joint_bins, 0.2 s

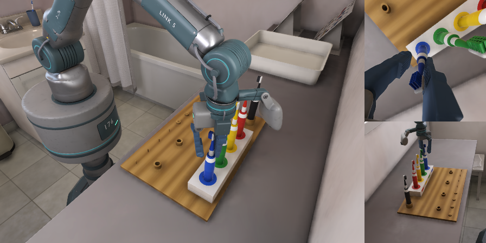R joints 19 40 80 1 60 50, 638 -202 177, 0 1 -100, 93 36 1, 29. Torso joints 189. Camera 666 -603 616, -21 73 -65, 96 28 0

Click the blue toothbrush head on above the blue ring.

128 127 126 128 131 128 83 128
